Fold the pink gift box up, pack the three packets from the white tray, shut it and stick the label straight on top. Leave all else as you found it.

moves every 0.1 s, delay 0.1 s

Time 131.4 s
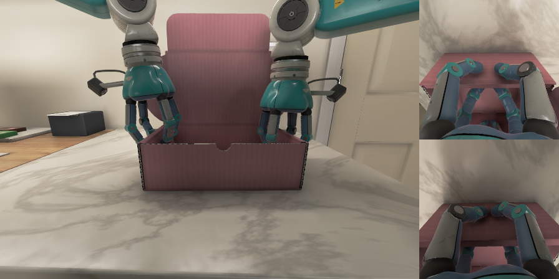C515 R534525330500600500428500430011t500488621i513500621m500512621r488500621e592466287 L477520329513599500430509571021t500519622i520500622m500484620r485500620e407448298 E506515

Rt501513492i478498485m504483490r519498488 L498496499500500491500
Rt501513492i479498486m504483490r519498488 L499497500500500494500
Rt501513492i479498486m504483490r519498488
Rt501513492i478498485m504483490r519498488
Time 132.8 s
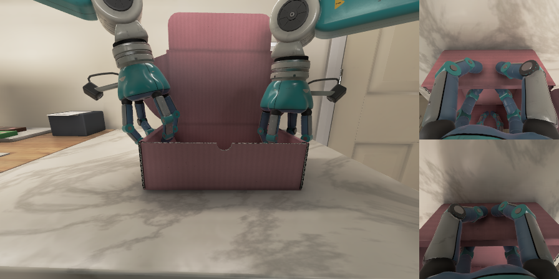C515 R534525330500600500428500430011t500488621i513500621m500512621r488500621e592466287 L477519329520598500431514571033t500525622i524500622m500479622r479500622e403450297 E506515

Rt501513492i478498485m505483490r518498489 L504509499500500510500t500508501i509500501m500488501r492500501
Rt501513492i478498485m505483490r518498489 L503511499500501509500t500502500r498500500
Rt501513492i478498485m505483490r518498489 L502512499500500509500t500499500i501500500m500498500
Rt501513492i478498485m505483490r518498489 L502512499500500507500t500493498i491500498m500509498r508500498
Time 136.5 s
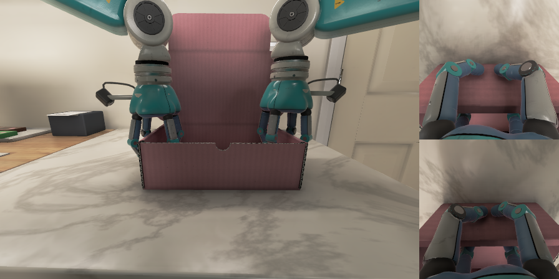C515 R534525330500600500428500430011t500488621i513500621m500512621r488500621e592466287 L477527329500600501430499571021t500518620i518500620m500484618r484500619e414450301 E506515

Rt501513492i478498485m505485491r517498490 Li487504493m502508496r507504497
Rt501513492i478498485m505485491r517498490 Li487504493m502508496r507504497
Rt501513492i478498485m505484491r517498490 L500500500i487504493m502508496r507504497
Rt501513492i478498485m506484491r517498490 L500501500i487504493m502508496r507504497
Rt501513492i478498485m506484491r517498490 Li487504493m502508496r507504497
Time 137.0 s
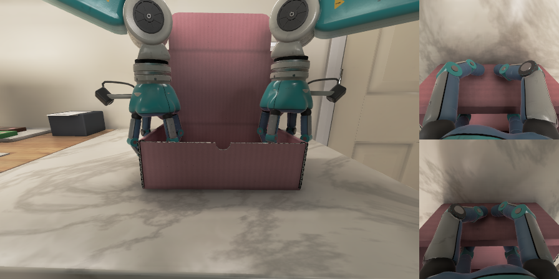C515 R534525330500600500428500430011t500488621i513500621m500512621r488500621e592466287 L477527329500600501430499571020t500518619i518500620m500484619r484500619e414450301 E506515

Rt501513492i478498485m506484491r517498490 Li487504493m502508496r507504497
Rt501513492i478498485m506484491r517498490 Lt500491495i484504490m502511494r510504495
Rt501513492i478498485m506484491r517498490 Lt500493496i485504491m502509495r508504496
Rt501513492i478498485m506484491r517498490 Lt500496498i492502496m501505498r504502498
Rt501513492i478498485m506485491r517498490 L499498499t500501500i500500501m500500501r500500501
Rt501513492i478498485m506485491r517498490 Lt500502500i502500500m500498500r498500500
Rt501513492i478498485m506484491r517498490 Lt500502500i502500500
Rt501513492i478498485m506484491r517498490
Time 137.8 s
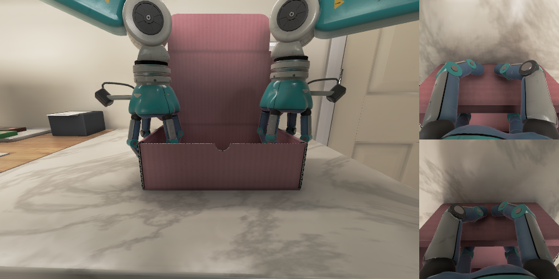C515 R534525330500600500428500430011t500488621i513500621m500512621r488500621e592466287 L476527329500600501430499571025t500520619i520500620m500482619r482500619e414450301 E506515

Rt501513492i478498485m506484491r517498490
Rt501513492i478498485m506484491r517498490
Rt501513492i478498485m506484491r517498490 Lt500499503i498500503m500491504r492500504
Rt501513492i478498485m506484491r517498490 Lt500496503i495500503
Rt501513492i478498485m506484491r517498490 Lt500494503i494500502
Rt501513492i478498485m506484491r517498490 Lt500501500i497500499m500505500r505500500
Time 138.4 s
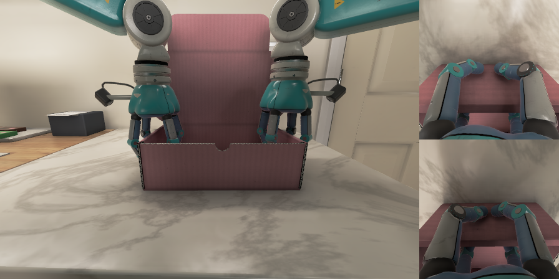C515 R534525330500600500428500430011t500488621i513500621m500512621r488500621e592466287 L476527329500600501430499571030t500518622i518500623m500475622r476500622e414450301 E506515

Rt501513492i478498485m506484491r517498490 Lt500495496i488500493m500517494r517500494
Rt501513492i478498485m506484491r517498490 Lt500494495i488500492m500518493r518500493
Rt501513492i478498485m506484491r517498490 L500498500m500512495r512500494
Rt501513492i478498485m506484491r517498490 L499498500t500493496i486500492m500513494r514500493
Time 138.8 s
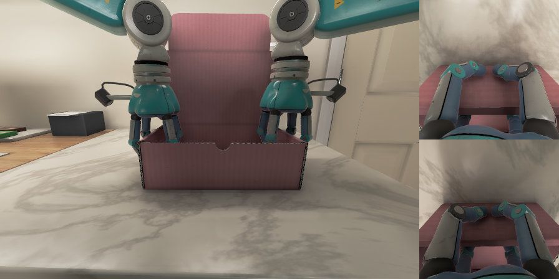C515 R534525330500600500428500430011t500488621i513500621m500512621r488500621e592466287 L476527329500600501430499571020t500516620i515500621m500482620r482500621e414450301 E506515

Rt501513492i478498485m506485491r517498490 L499499500t500491495i483500490m500516492r517500491
Rt501513492i477498485m506485491r517498490 Lt500491495i482500489m500516491r517500490
Rt501513492i477498485m506484491r516498490 L499499499m500513493r514500492
Rt501513492i477498485m506484491r516498490 L500499499t500493496i482500489m501512494r513500493
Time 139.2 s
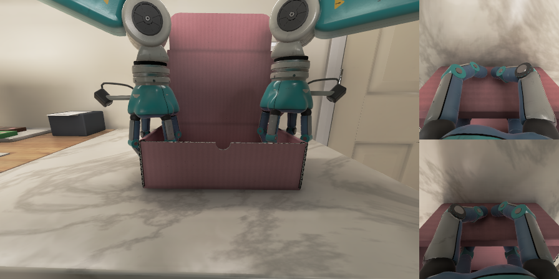C515 R534525330500600500428500430011t500488621i513500621m500512621r488500621e592466287 L476527329500600500430499571012t500513619i513500620m500487619r487500619e413450301 E506515

Rt501513492i478498485m506484491r517498490 Lt500490495i479501487m501515492r516501491
Rt501513492i478498486m506484491r517498490 Lt500488493i477501484m501518489r519501488
Rt501513492i478498485m506484491r517498490 Lt500487492i475501482m501519487r520501486
Rt501513492i478498485m506484491r517498490 Lt500488492i475501482m501519487r520501486
Rt501513492i478498485m506484491r517498490 Li475501482m501519487r520501486
Rt501513492i478498485m506484491r517498490 Lt500494496i486501492m501510494r511501494
Rt501513492i478498485m506484491r517498490 Lt500500501i499500500m500501500r501500500
Rt501513492i478498485m506484491r517498490 Lt500501500i501500500m500499500r498500500
Rt501513492i478498485m506484491r517498490 Lt500502500i503500500m500497500r497500500
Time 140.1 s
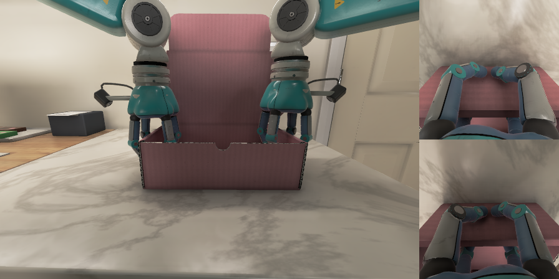C515 R534525330500600500428500430011t500488621i513500621m500512621r488500621e592466287 L476527329500600500430499571014t500514620i514500621m500486620r486500620e413450301 E506515

Rt501513492i478498485m506484491r517498490 Lt500503500i504500500m500496500r496500500
Rt501513492i478498485m506484491r517498490 Lt500509501i510500501m500491501r491500501
Rt501513492i478498485m506484491r517498490 Lt500513503i512500502m500488503r488500503
Rt501513492i478498486m506484491r517498490
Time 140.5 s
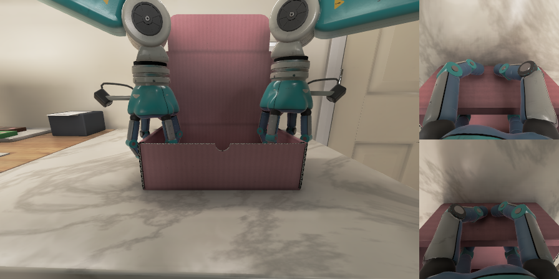C515 R534525330500600500428500430011t500488621i513500621m500512621r488500621e592466287 L476527329500600501430499571027t500520620i520500621m500480620r480500620e413450301 E506515

Rt501513492i478498486m506484491r517498490
Rt501513492i478498485m506484491r517498490 Lt500502501i503500501m500497501
Rt501513492i478498485m506484491r517498490
Rt501513492i478498486m506484491r516498490
Rt501513492i478498486m506484491r516498490 Lr499500500
Rt501513492i478498485m506484491r516498490 L500496500
Rt501513492i478498485m506484491r517498490 L500489500500500499500
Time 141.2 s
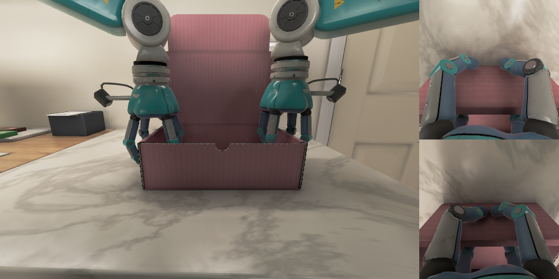C515 R534525330500600500428500430011t500488621i513500621m500512621r488500621e592466287 L476527329500600501430499571043t500528623i528500623m500472623r472500623e413450301 E506515

Rt501513492i478498485m506484491r517498490 L500478499500500497500
Rt501514492i477498485m506484491r517498490 L500471499500500496500m500499500
Rt501514491i478498485m506484490r517498490 L499467500500500494500
Rt501514492i478498486m506484491r517498491 L494471499500500492500
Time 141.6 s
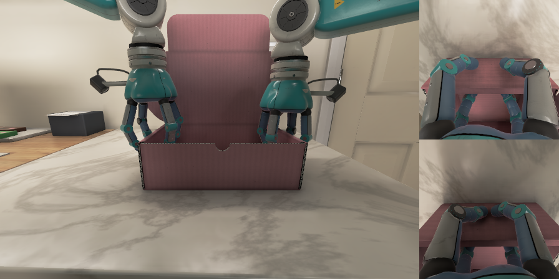C515 R534525330500600500428500430011t500488621i513500621m500512621r488500621e592466287 L476519329503600501430502571043t500528623i528500623m500472623r472500623e411447299 E506515

Rt501513492i478498485m506484491r516498490 L487479499500500490500
Rt501513492i477498485m506484491r517498490 L487489499500500492500
Rt501513492i478498486m506484491r516498491 L492501499500500496500
Rt501513492i479498487m506484491r516498491 L497506500
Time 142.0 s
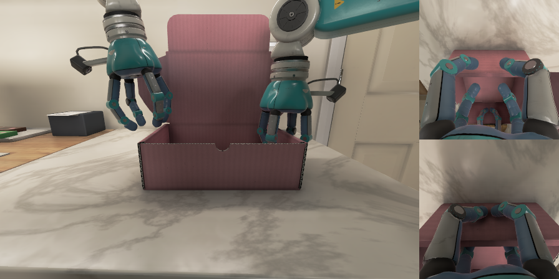C515 R534525330500600500428500430011t500488621i513500621m500512621r488500621e592466287 L472511329516599500430511571044t500528623i528500623m500471623r472500623e401445295 E506515

Rt501513492i478498485m506484491r516498490 L499507500
Rt501513492i477498485m506484491r516498491 L500506499
Rt501513492i478498485m506484491r516498490 L500506499
Rt501513492i478498486m506484491r516498491 L500506499
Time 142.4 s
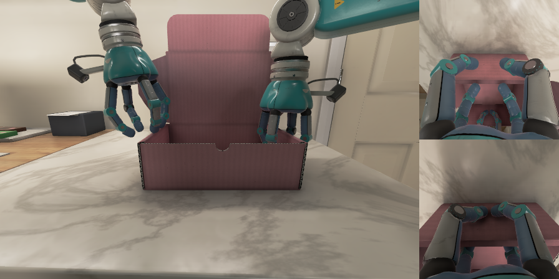C515 R534525330500600500428500430011t500488621i513500621m500512621r488500621e592466287 L471514329517598501431512571044t500528623i528500623m500472622r472500623e399447295 E506515

Rt501513492i478498486m506484491r516498491 L499509499m500500501r500500501
Rt501513492i478498486m506484491r516498491 L499510499
Rt501513492i478498486m506484491r516498491 Lm500500502
Rt501513492i479498486m506484491r516498490
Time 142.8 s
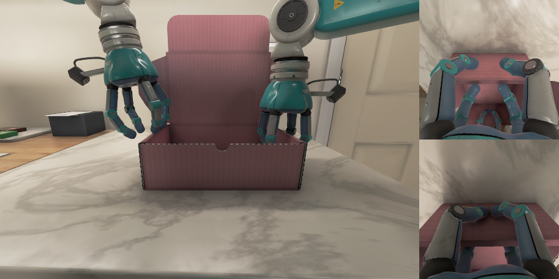C515 R534525330500600500428500430011t500488621i513500621m500512621r487500621e592467287 L472514329519598501431512571044t500528623i528500623m500471622r472500622e399447295 E506515

Rt501513492i479498486m506484491r516498490
Rt501513492i479498486m506484491r516498490
Rt501513492i478498486m506484491r516498491 Lm500499503r499500502
Rt501514492i478498486m506484491r516498491
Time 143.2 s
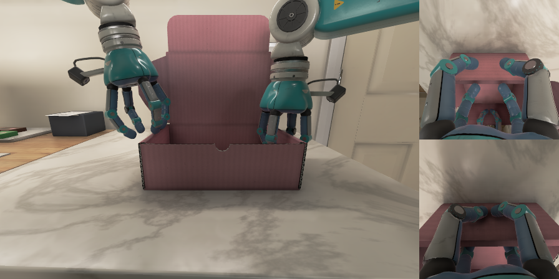C515 R534525330500600500428500430011t500488621i513500621m500512621r487500621e592467287 L472514329519598501431513571044t500528623i528500623m500472622r472500622e399447295 E506515

Rt501514492i478498486m507484491r516498491 E509500
Rt501513492i478498486m507484491r516498491 E531499
Rt501513491i478498485m507484490r516498490 E556497
Rt501514492i478498486m507484491r516498491 E569496
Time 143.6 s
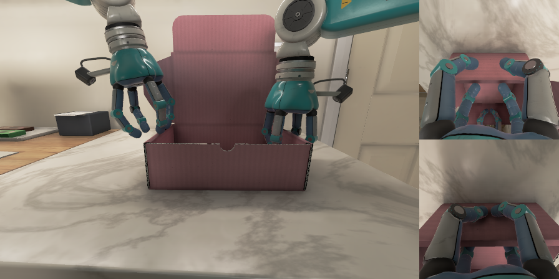C515 R541525328500600500423500436011t500488621i513500621m500512621r487500621e596467280 L479514331519598500436513576043t500528623i528500623m500472623r472500623e404447302 E510515

Rt501513492i478498486m507484491r516498490 E560496
Rt501513492i478498486m507484491r516498490
Rt501513492i479498486m507484491r516498490 Lr498500501
Rt501514491i479498486m507484490r516498490 Lm500498502
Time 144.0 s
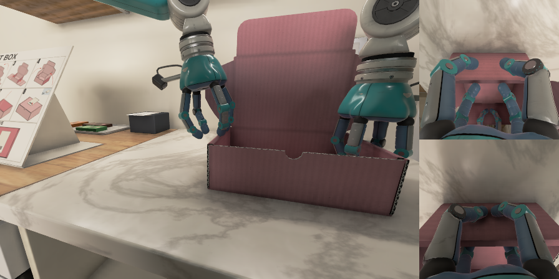C514 R564526315500600500410500455011t500488621i513500621m500512621r487500621e606467256 L504514333518598495455513589043t500528623i528500623m500472623r472500623e424448322 E523514

Rt501514492i478498486m507484491r516498491
Rt501513492i478498486m507484491r516498491
Rt501513492i478498486m507484491r516498491
Rt501513492i478498486m507484491r516498491
R500501499t501514491i478498485m507484490r517498490 L499503500
R500499499t501514491i478498485m507484490r517498490 L499487499501501501500m500497503e500490496
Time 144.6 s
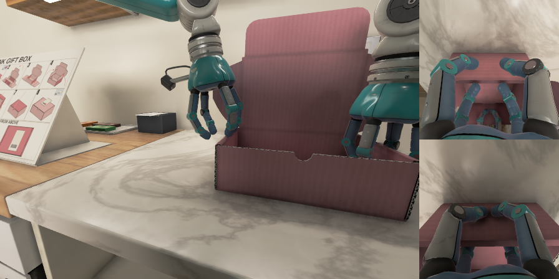C514 R565525314500600500410500456011t500488621i513500621m500512621r487500621e606467255 L505514333518598495456513589043t500528623i528500623m500472623r472500623e425448323 E524514

R499497498500500500500t501514491i477498485m507484490r517498490 L498477498502504501500r498500501
R498497498t501514491i476498483m507483490r517498490 L493480497503510504500m500500499r500500499
R496498498t501514491i476498483m507483490r517498490 L486489497503514507500m500502498r501500499
R494499499t501514492i476498484m507483490r517498490 L480493496504515507500m500502498
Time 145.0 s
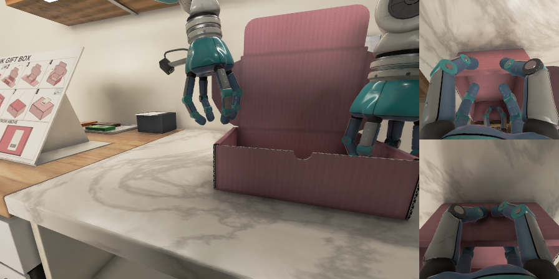C514 R564525314500600500410500456011t500488621i513500621m500512621r487500621e606467255 L501507332512599496468508594045t500528623i528500623m500470624r471500623e424443321 E524514

R493498498t501514492i477498485m507483490r517498490 L475495495504515507500
R492498497t502514492i478498485m507483490r517498490 L472497494503515507500
R489499497t502514491i478498485m507483490r517498490 L472498493503516506500
R485499496500501500500t502513491i478498485m507484490r516498490 L473499493502516504500
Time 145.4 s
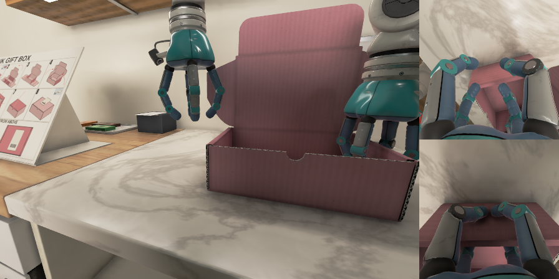C514 R560525313500600500410500456011t500488621i513500621m500512621r487500621e604466256 L490506330501600500491500600044t500528623i528500623m500471623r471500623e418442319 E524514

R480498495t502513492i478498486m507484491r516498491 L472499492501517501500
R473498494t502513492i478498485m507484491r516498491 L470499491500517500500
R467499492t502513492i476498484m507483490r517498490 L469500490500517500500
R465499491500501500500t502513492i476498484m507483490r517498490 L469500490500517500500
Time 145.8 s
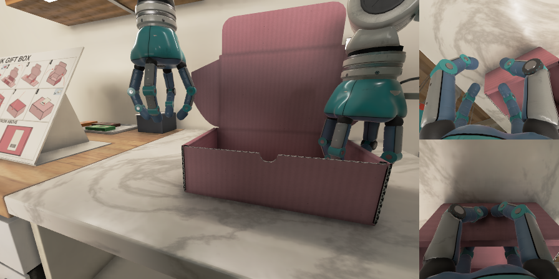C514 R549525311500600500410500457011t500488621i513500621m500512621r487500621e599466259 L477506327501600501517499599044t500528623i528500623m500471623r471500623e405443315 E524514

R465498492t502513492i477498484m507483490r517498490 L469500489500517500500
R466498492t502513492i478498485m507484490r517498490 L471500489500517500500
R469499492t502513492i478498485m507484490r516498490 L473501489500517500500
R473499493t502513492i477498484m507484490r516498490 L475502489500517501500
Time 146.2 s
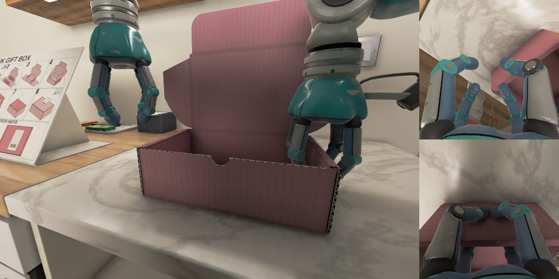C514 R534525308500600500409500458011t500488621i513500621m500513621r487500621e591466263 L464507322501600501542499591044t500528623i528500623m500471623r471500623e392445309 E524514

R475499494500501500500t502513492i477498484m507484490r517498490 L477503488500517501500
R477499495t502513492i477498484m507483490r517498490 L479503488500517500500
R482499496t502513492i477498484m507483490r517498490 L483503490500514500500
R491498497t502513492i477498484m507483490r517498490 L492501495500507500500
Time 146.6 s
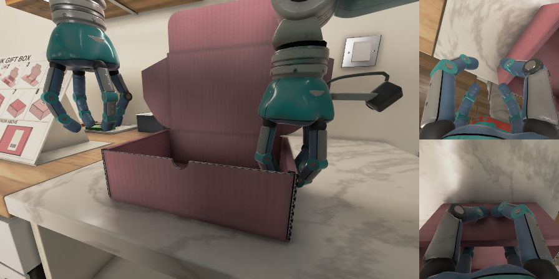C514 R525525306500600500409500459011t500488621i513500621m500512621r487500621e584465266 L455509318500600500563499578044t500528623i528500623m500471623r471500623e384447303 E524514

Rt502513492i477498485m507483490r517498490
Rt502513492i477498484m507483490r517498490
Rt502513492i478498485m507483490r517498490
Rt501507496i487499493m503490495r510499495 L499499499
Rt500501500i499500500m500499500r501500500
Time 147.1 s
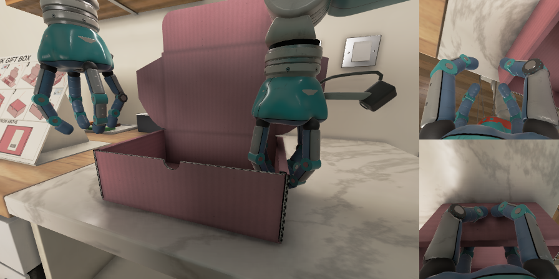C514 R524525306500600500409500459011t500488621i513500621m500513621r487500621e584465266 L454509318500600500564500577044t500528623i528500623m500471623r471500623e383447303 E524514

Rt500499500i501500500m500501500r499500500
Rt500498500i502500500m500503500r498500500
Rt500497499i503500499m500503499r497500499
Rt500492500i508500500m500508500r492500500
Rt500481501i520500501m500519501r480500500
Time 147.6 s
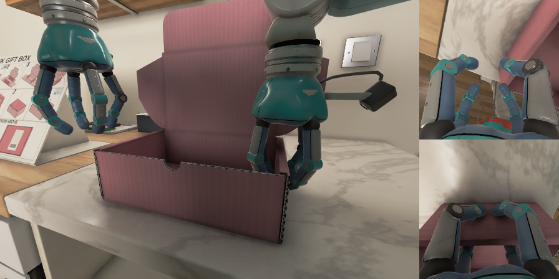C514 R524525306500600500409500459018t500484621i516500621m500516621r484500622e584465266 L454509318500600500564500577044t500528623i528500623m500471623r471500623e383447303 E524514

Rt500480502i521500502m500520502r478500501
Ri515500501r485500501
Rm500508501
hold
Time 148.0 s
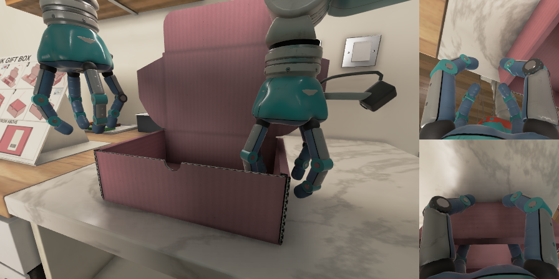C514 R524525306500600500409500459058t500464623i536500623m500535623r464500623e584465266 L454509318500600500564500577044t500528623i528500623m500471623r471500623e383447303 E524514

Rt500499500
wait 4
R500488500
R500465500
R505450495
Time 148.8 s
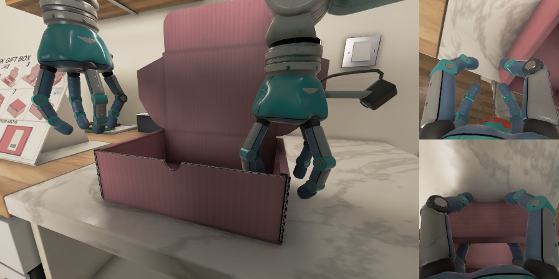C514 R524523306500600500409500459061t500462623i537500623m500537623r463500623e584464266 L454509318500600500564500577044t500528623i528500623m500471623r471500623e383447303 E524514

R516453484
R529462477500499500500
R540471476500497500500
R545476478499495499500
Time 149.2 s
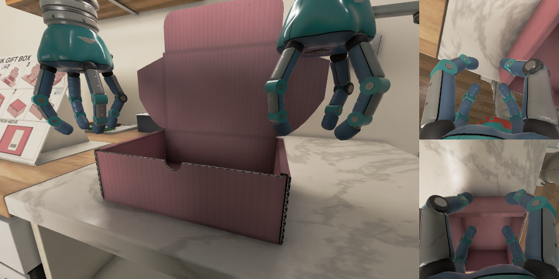C514 R531504300500600500409500459061t500462623i537500623m500537623r463500623e592454261 L454509318500600500564500577044t500528623i528500623m500471623r471500623e383447303 E524514

R547480481499494500500
R549482482500492500500
R552484482500492500500
R554487483500492500500
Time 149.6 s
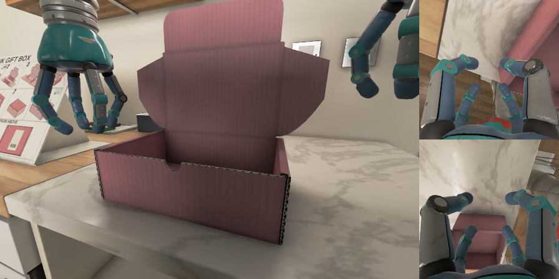C514 R552495291500600500413500450061t500462623i537500623m500537623r463500623e609450248 L454509318500600500564500577044t500528623i528500623m500471623r471500623e383447303 E524514

R556491484499492499500
R546494487499493499500
R523497493
hold
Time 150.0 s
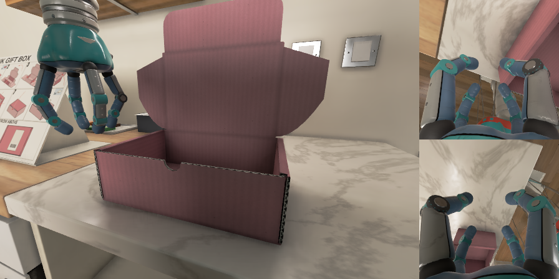C514 R576491284500600500420500440061t500462623i537500623m500537623r463500623e623452231 L454509318500600500564500577044t500528623i528500623m500471623r471500623e383447303 E524514

R499499500
hold
R500497499 L500497499
R499492499e500496500 L499492499e499498501
